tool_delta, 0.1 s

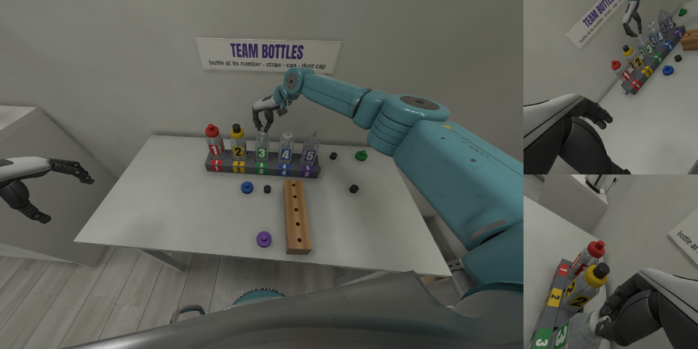R 2 409 548, -4 100 1, -82 -4 57, 9, tips 15 33 125, 21 56 126, 4 59 126. L -428 330 198, 0 100 0, -26 0 -96, 85, tips 15 3 124, 21 -97 125, 4 -97 125. Base. Camera 622, 0 78 62, 100 0 0

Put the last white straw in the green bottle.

R511493480500500499512t500493500i500511500m500508500 L500500500500500500499t500500500i500500500m500499500 B500500500
